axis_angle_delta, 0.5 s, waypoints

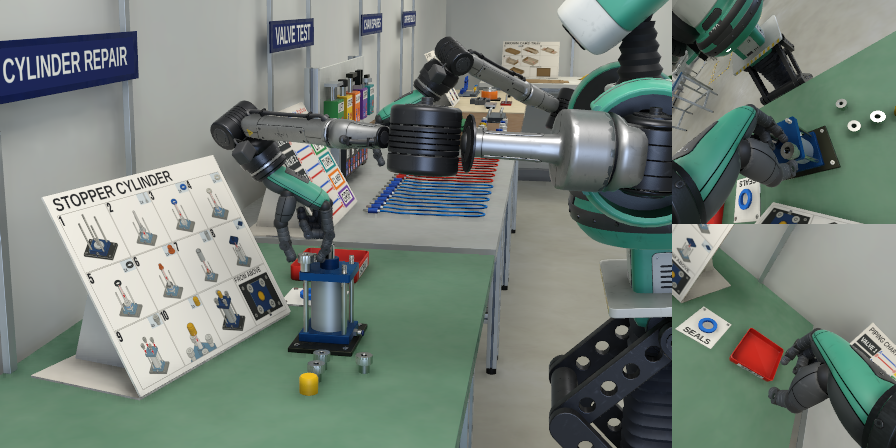R 447 -288 231, 0 0 -100, 100 -1 0, 23, tips 15 20 124, 15 73 125, 6 44 75, -10 40 66, -22 39 60. L 522 127 147, 0 0 -100, 98 21 0, 16, tips 15 -25 124, 15 -69 126, 6 -44 74, -10 -40 66, -21 -39 59. Base. Camera 178 1563 525, 20 -96 -22, -98 -20 0

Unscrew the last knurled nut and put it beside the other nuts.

right position: 0.0 -0.1 0.0; gripper: 2.3; thumb: 0.0 0.0 0.0; index: 0.0 -0.1 0.0; middle: 0.1 0.0 0.0; ring: 0.0 0.0 0.0; little: 0.0 0.0 0.0
left position: 0.0 0.0 0.0; rotation: 0.02 0.01 1.00 5.9; gripper: 0.9; thumb: 0.0 -0.4 0.0; index: 0.0 0.8 0.0; middle: 0.0 0.0 0.0; ring: 0.0 0.0 0.0; little: 0.0 0.0 0.0
base: 0.0 0.0 0.0
